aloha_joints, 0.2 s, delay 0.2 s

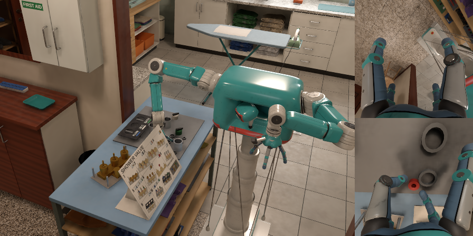R joints -33 93 -28 118 57 -37 -13, 129 -527 32, 0 -1 -100, 67 74 0, 37, tips 0 -25 123, 97 0 108, 0 25 123, -93 0 111. L joints 87 49 -59 110 -79 102 -10, 395 140 390, 0 0 -100, 0 -100 0, 126, tips 0 73 123, 73 0 123, 0 -73 123, -73 0 123. Torso joints 562. Base. Camera 1620 228 1348, -77 -33 -55, -40 91 2
[1.521, 0.852, -1.030, 1.913, -1.374, 1.775, -0.168, 1.00, 0.000, 0.073, 0.123, 0.073, 0.000, 0.123, 0.000, -0.073, 0.123, -0.073, 0.000, 0.123, -0.574, 1.624, -0.492, 2.056, 0.989, -0.638, -0.235, 0.29, 0.000, -0.025, 0.123, 0.097, 0.000, 0.108, 0.000, 0.025, 0.123, -0.093, 0.000, 0.111, 0.562, 0.000, 0.000, 0.000]

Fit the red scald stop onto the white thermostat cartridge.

[1.522, 0.851, -1.030, 1.912, -1.374, 1.776, -0.167, 1.00, 0.000, 0.073, 0.123, 0.073, 0.000, 0.123, 0.000, -0.073, 0.123, -0.073, 0.000, 0.123, -0.573, 1.579, -0.477, 2.034, 0.979, -0.664, -0.260, 0.29, 0.000, -0.025, 0.123, 0.097, 0.000, 0.108, 0.000, 0.026, 0.124, -0.096, 0.000, 0.108, 0.562, 0.000, 0.000, 0.000]
